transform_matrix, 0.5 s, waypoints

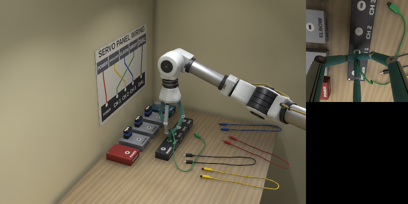R 702 -505 826, -2 3 -100, -81 58 4, 1, tips 0 -6 199, 5 3 197, -7 4 199. Base. Camera 503 700 1587, 19 -87 -46, -97 -22 1
matrix: -0.585 -0.811 -0.025 0.702 -0.811 0.584 0.027 -0.505 -0.007 0.036 -0.999 0.826; gripper: 0.001; thumb: 0.000 -0.006 0.199; index: 0.005 0.003 0.197; middle: -0.007 0.004 0.199
base: 0.000 0.000 0.000

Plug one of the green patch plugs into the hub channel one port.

matrix: -0.584 -0.811 -0.033 0.702 -0.811 0.584 0.025 -0.506 -0.002 0.041 -0.999 0.827; gripper: 0.000; thumb: 0.000 0.001 0.197; index: -0.005 0.000 0.194; middle: 0.002 -0.002 0.196
